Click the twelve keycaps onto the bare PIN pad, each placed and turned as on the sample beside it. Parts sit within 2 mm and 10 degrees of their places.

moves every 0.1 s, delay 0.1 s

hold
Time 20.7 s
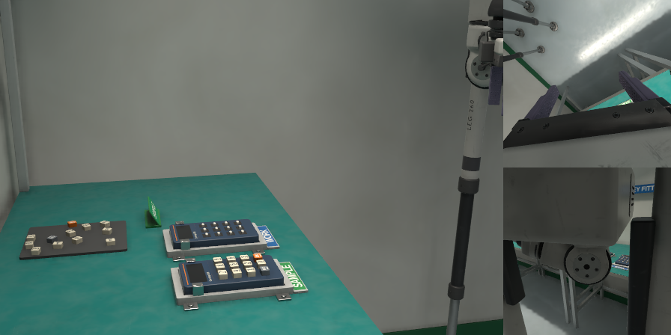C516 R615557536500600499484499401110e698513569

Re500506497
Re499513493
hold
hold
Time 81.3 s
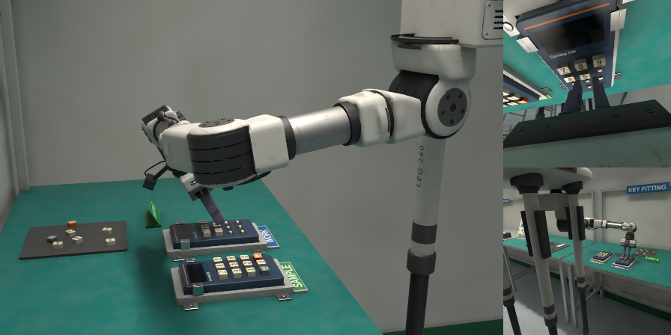C516 R482619557546588510478500598020e489560468

R500500500500500500480
hold
hold
hold
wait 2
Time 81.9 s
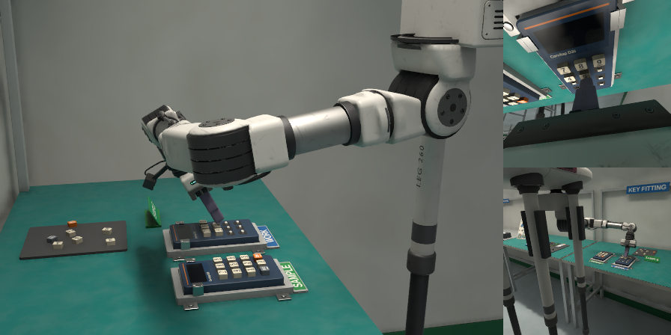C516 R482619557546588510478500598000e489560468

hold
R501502499
R501504499
R501507500
R500509500e500500500
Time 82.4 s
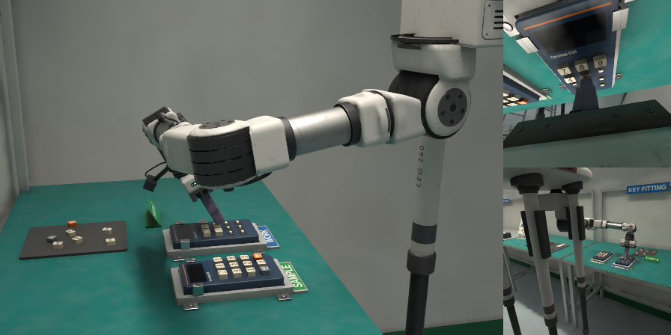C516 R482620557546588510478500598000e489560467

R500511500
R500514500
hold
hold
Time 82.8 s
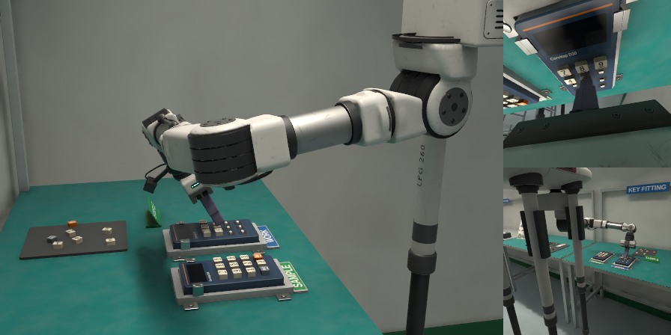C516 R482620556547588510478500598000e489560468

R500506500
R500499500
R499493500500499501500
R496486500500497501524
R487480500500488501500
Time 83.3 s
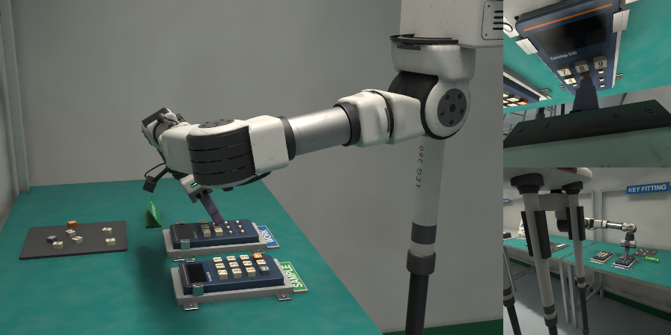C516 R482620557547588510478501598000e489560467

R477478500500479500500e503487490
R467481500500470500500e506489485
R461485499500464501500e507491484
R458489499500461501500e507493485
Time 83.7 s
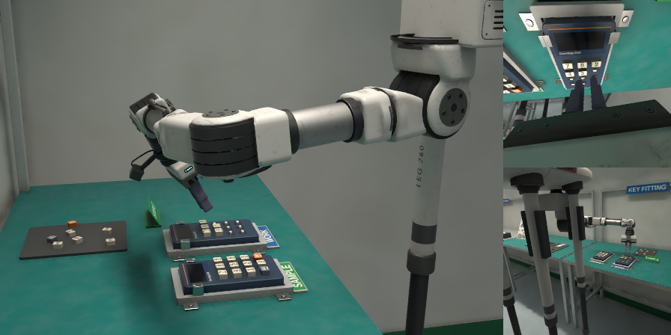C516 R473611556542588522452500588020e490556463

R456492499499460500500e507493486
R455495499500460500500e505493490
R456497499500461501500e504491492
R455498498499461501500e502490496
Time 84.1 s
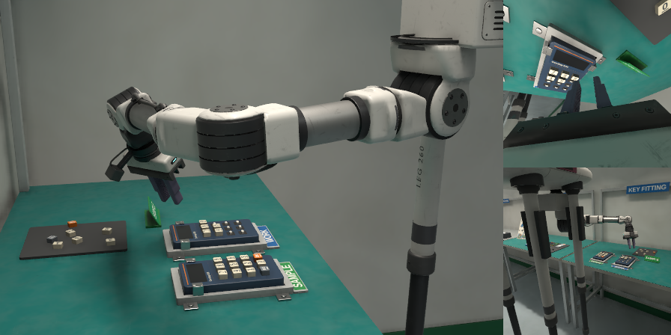C516 R455607556523588541412501548024e493553458

R455500498499460500500e501491498
R455502498500460500500e499488501
R455504497500461500500
R456505497499461501500
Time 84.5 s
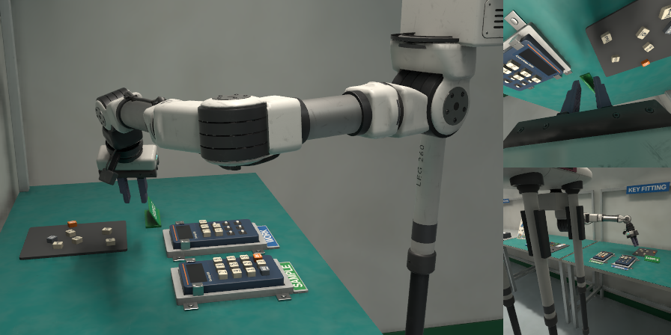C516 R439607555501589546400501500024e493548457

R456508497499460501500e493486514
R457511497499460500500e490486521
R459514496499461500500e488491526
R465519497499467500500e489498526
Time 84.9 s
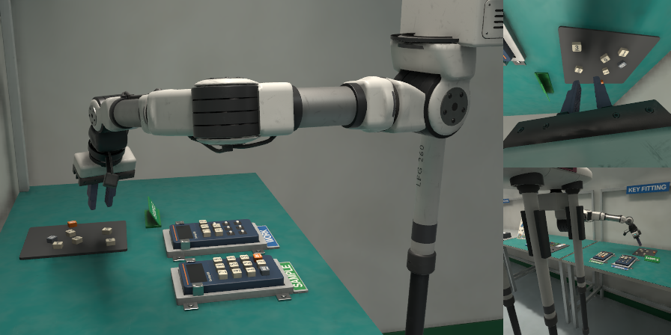C516 R418610554473589537419500441024e490543463

R473521497500474500500e491503522
R485520498500484500500
R494517499
R499510500
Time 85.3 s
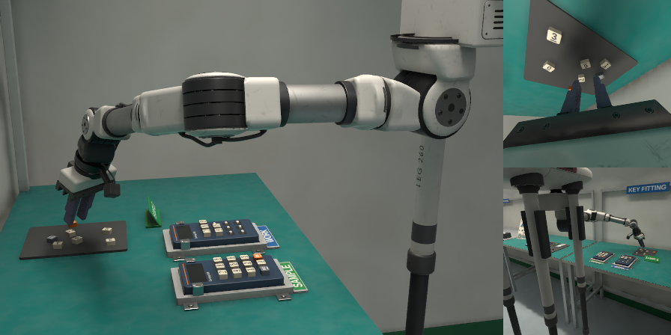C516 R406618553462589524447501415024e486544472

hold
R500500500
R500500500500499500500
hold
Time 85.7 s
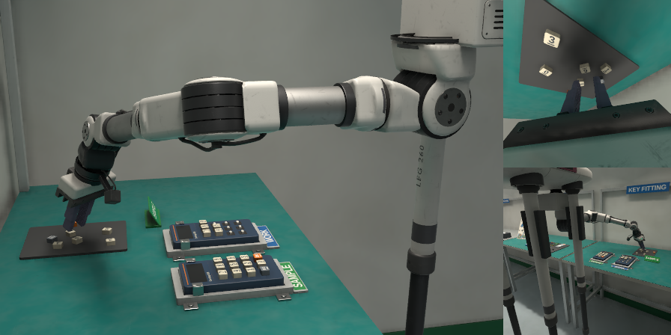C516 R406620553462589524448500415024e486545473

hold
R500505500
R500510500
R500513500
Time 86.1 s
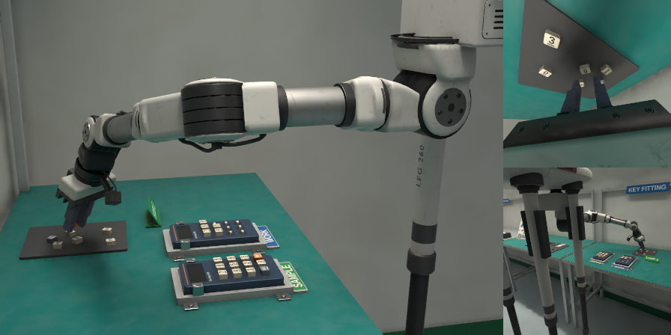C516 R406622553462589523449500414024e486546473

R500512500
R500509500
R500506500
hold
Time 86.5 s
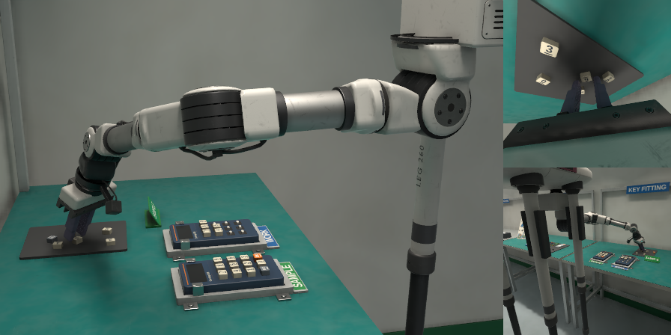C516 R406626553462589523449501414024e486549474

hold
R500500500500500500476
hold
hold
hold
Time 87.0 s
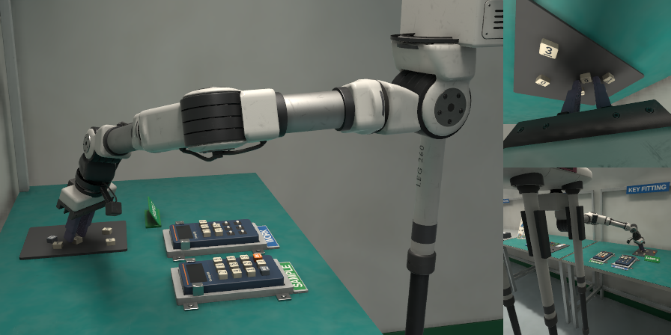C516 R406627553462589523449500414017e486549474

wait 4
R500493500
R502485500
R508476501500497500500e501480497
R516472502500493500500
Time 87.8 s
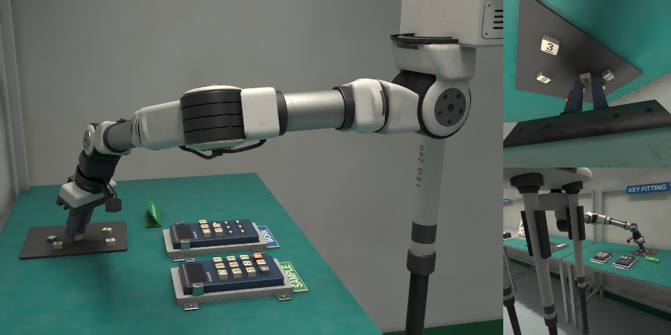C516 R406624553462589523449500414017e486548473

R530471504500489500500
R543474506500486500500
R554478508500483500500e506470495
R560484508500481500500e505471500
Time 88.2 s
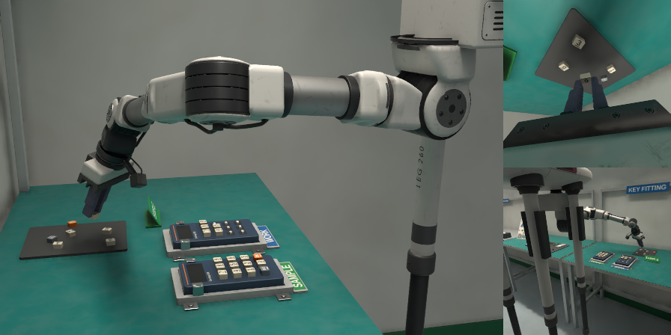C516 R418612554458589518462501408017e488537469

R564490509500481499500e503477504
R565495509500481499500e500485510
R565499509499481500500e496491516
R564504510499481500500e493496522
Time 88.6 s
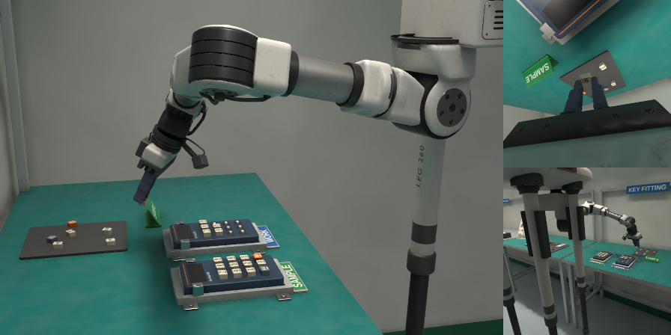C516 R443607558455589507488501401017e489527470

R559508509500482500500e491502525
R553512508500484499500e490508526
R542516506500488499500e491510524
R531519504500491500500e493511522
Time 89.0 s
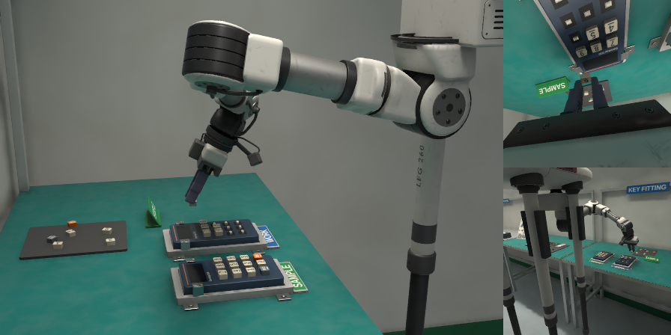C516 R465609561454589496510501401017e486527480

R517519502500495500500
R507516501
R501509501
hold
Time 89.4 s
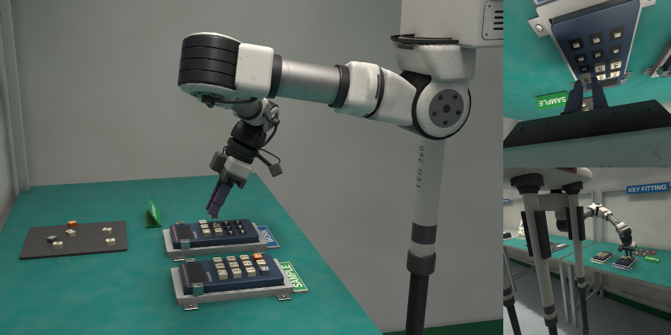C516 R477617563455589491521501402017e484532486

R500500500
hold
hold
R500502500
R500504500
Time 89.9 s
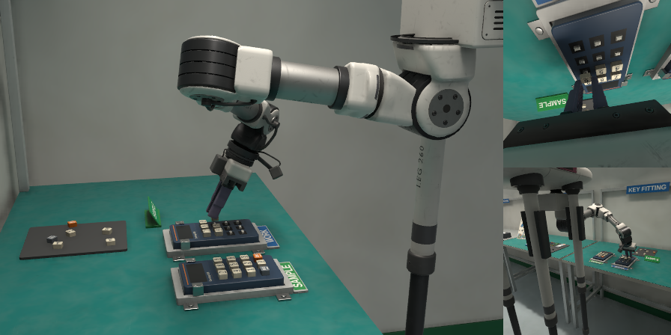C516 R477618563456589491521501402017e484532486

R500505500
R499504500
R500503501
R500503501
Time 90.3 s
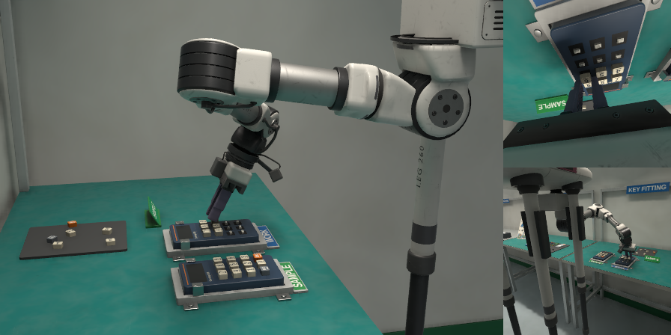C516 R477620563455589491521501402017e483533486

R500503500
R500504500
hold
hold
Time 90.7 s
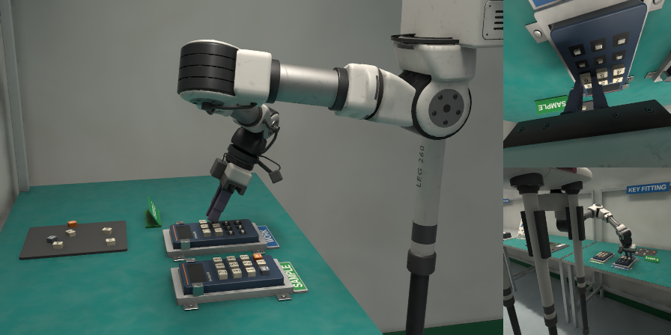C516 R477620563455589491521501402017e483534487

hold
hold
R500500501501500500510
R500500501501500500503
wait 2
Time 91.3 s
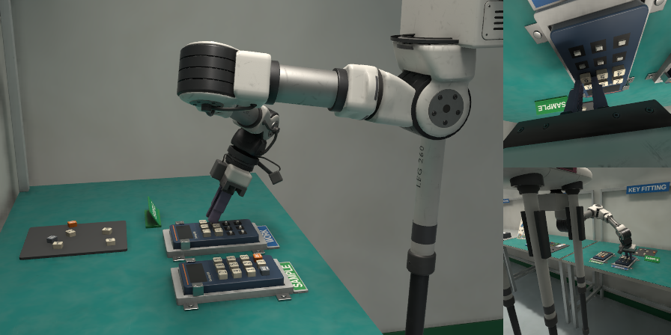C516 R477621563455589491521501402017e483534486

hold
hold
hold
hold
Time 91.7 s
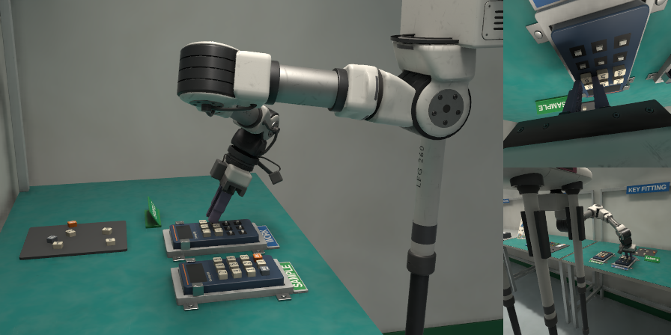C516 R477621563455589492521502402020e483534486

R500498500
R500496500
R499494500
R499495499
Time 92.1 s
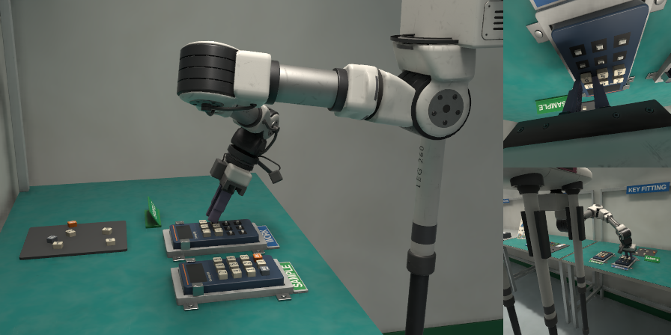C516 R477620563455589492521502402020e483534486

hold
hold
R500500500500500500480
hold
hold
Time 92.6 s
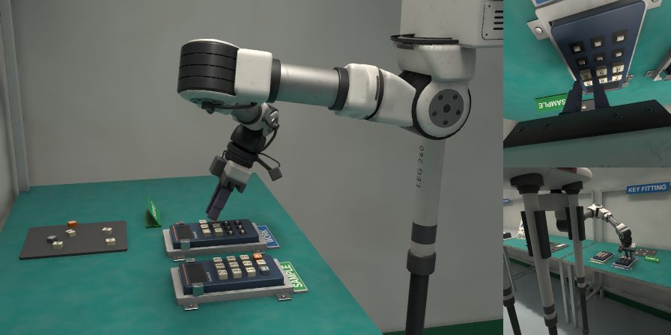C516 R476619563455589492521502402020e484533486

hold
hold
hold
hold
R500502500
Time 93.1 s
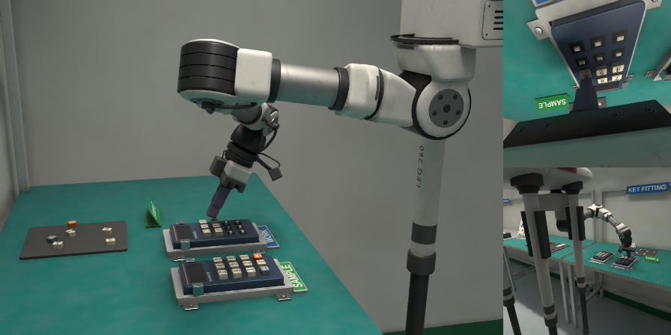C516 R476619563455589492521502402000e484533486

R500504500
R500507500e499501503
R500509500
R500511500
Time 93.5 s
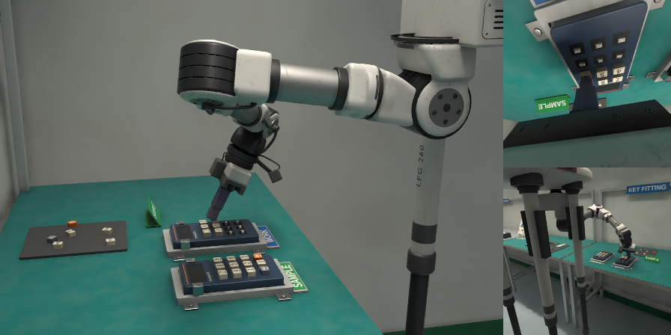C516 R476620563455589492521502402000e483534486

R500514500
hold
hold
R500507500
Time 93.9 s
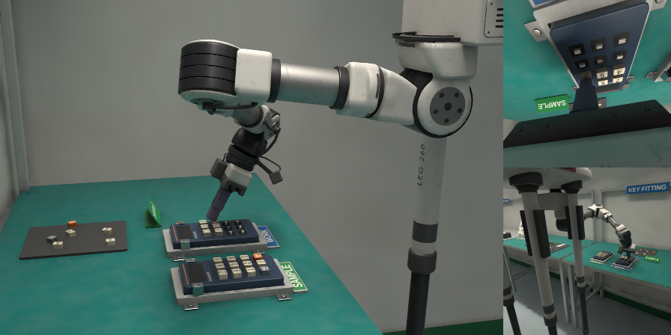C516 R476620563454588492521502402000e483534487

R500500500
R499493499
R496487499500500500521e503488497
R489481497500501500500e505485494
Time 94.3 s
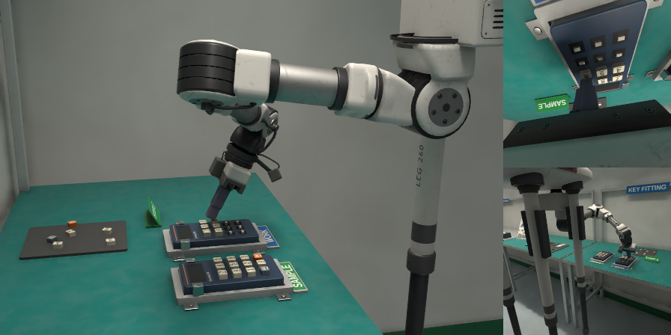C516 R476619563455589492521501402000e483534486

R480480496e506485488
R468481493500502500500
R458484490500502500500
R449487489500503500500e506495482
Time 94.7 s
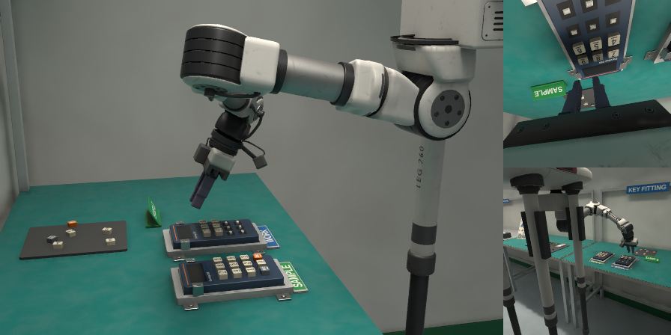C516 R466611560455589492519501402021e486528481

R443491487500503500500e505496486
R440494487500503500500e503500490
R439497486500503500500e501505493
R440500486500503500500e499509497
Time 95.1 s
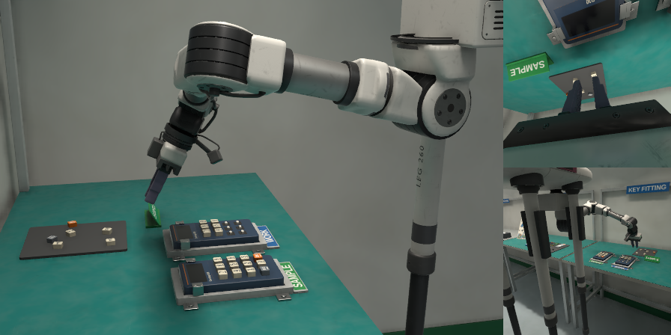C516 R442607555455589494515501401021e488527475

R440503486499503501500e497512501
R441506487499504501500e495514506
R442509488e494517509
R448513489500503500500e493520512
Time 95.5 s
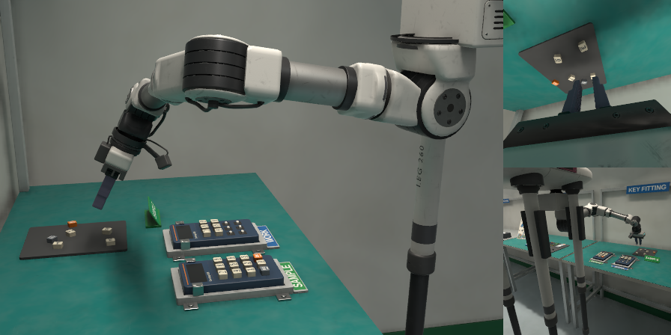C516 R417608549455589495510500401021e487531475

R455517491500503500500e494522512
R466520494e495520512
R476521496500501501500e496516511
R488519499500501501500
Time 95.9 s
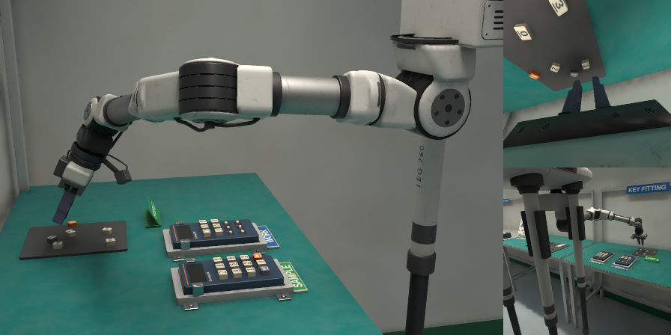C516 R400615545455589497507500400021e484540481

R495515499
R499509500
hold
R501500501
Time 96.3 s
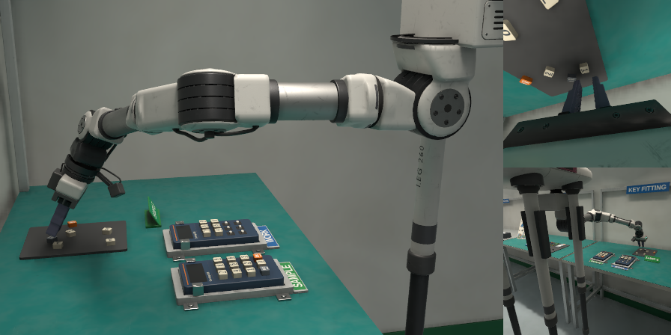C516 R397621545455589497507500400021e483544483

hold
hold
R500505500
R500510500
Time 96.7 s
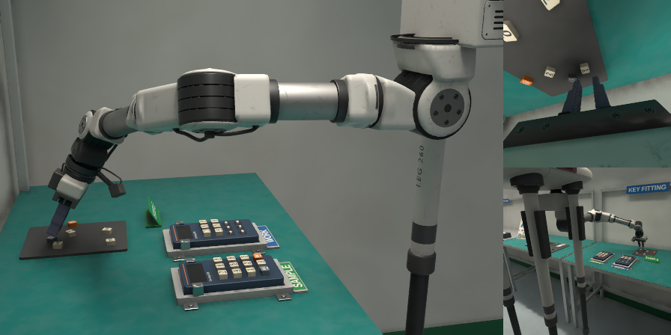C516 R398621545454589497507500400021e483544483

R500512500
R500511500
R500509500
R500506500
